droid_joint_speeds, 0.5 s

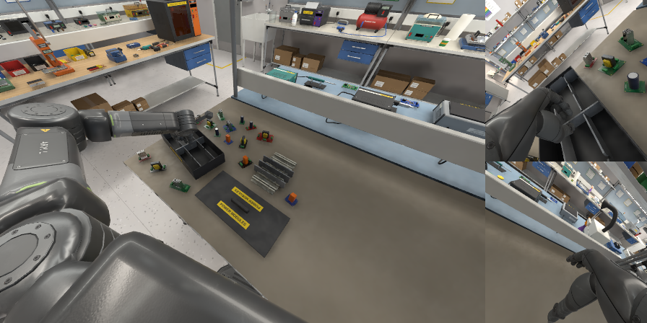R joints 137 84 -107 121 -105 95 -119, 381 -417 1175, 0 0 -100, 88 -48 0, 96, tips 15 -12 123, 21 106 124, 4 106 125, -13 107 122, -28 104 102. L joints 89 67 -110 96 43 -74 107, 484 491 902, 5 6 -100, -47 -88 -8, 13, tips 15 -33 125, 23 -60 125, 6 -61 125, -10 -40 65, -21 -39 58. Torso joints 336. Base. Head 23 49. Camera 69 31 1423, 59 26 -76, 40 -92 -1

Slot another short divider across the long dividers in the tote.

[0.01, -0.01, 0.01, -0.01, 0.01, 0.02, -0.01, 0.00, 0.000, 0.000, 0.000, 0.000, 0.000, 0.000, 0.000, 0.000, 0.000, 0.000, 0.000, 0.000, 0.000, 0.000, 0.000, 0.24, 0.02, -0.04, 0.42, 0.02, -0.08, -0.19, 0.89, 0.000, -0.002, 0.000, 0.000, 0.000, 0.000, 0.000, 0.002, 0.000, 0.000, 0.000, 0.000, 0.001, 0.002, 0.003, -0.008, 0.000, 0.000, 0.000, 0.00, 0.00]
